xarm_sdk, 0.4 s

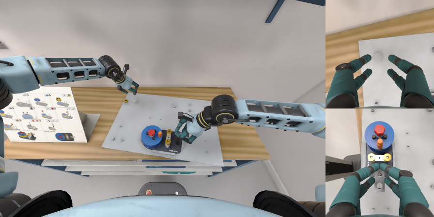R 347 -80 131, 8 46 -89, 99 -15 2, 0, tips 19 -6 130, 19 7 131, -19 18 131, -19 -19 131. L 616 189 144, 41 -11 -91, -26 -96 0, 35, tips 18 26 131, 19 -26 131, -19 -26 131, -19 26 131. Base. Head 0 52. Camera 130 0 581, 62 0 -78, 0 -100 0
right.set_servo_cartesian([346.5, -80.2, 130.5, 178.8, -27.6, 82.2])
right.set_gripper_position(0)
right.move_thumb(18.7, -6.5, 130.3)
right.move_index(18.6, 6.9, 130.7)
right.move_middle(-18.6, 17.9, 130.7)
right.move_ring(-18.6, -18.7, 131.1)
left.set_servo_cartesian([615.7, 189.0, 144.2, -179.7, -25.0, -15.4])
left.set_gripper_position(268)
left.move_thumb(18.5, 25.8, 130.9)
left.move_index(18.6, -25.7, 130.9)
left.move_middle(-18.6, -25.8, 131.1)
left.move_ring(-18.6, 25.8, 131.1)
base.move(0.0, 0.0, 0.0)
head.move(0.1, 51.5)

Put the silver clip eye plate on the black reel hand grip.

right.set_servo_cartesian([346.7, -81.5, 127.6, 178.9, -27.6, 82.2])
right.move_thumb(18.7, -4.3, 129.4)
right.move_index(18.6, 3.3, 129.0)
right.move_middle(-18.6, 13.5, 130.1)
right.move_ring(-18.6, -13.4, 129.1)
left.set_servo_cartesian([615.5, 189.2, 144.4, -179.7, -25.0, -15.4])
left.move_thumb(18.5, 25.7, 130.9)
left.move_index(18.6, -25.5, 130.9)
left.move_middle(-18.6, -26.2, 130.9)
left.move_ring(-18.6, 26.5, 130.9)
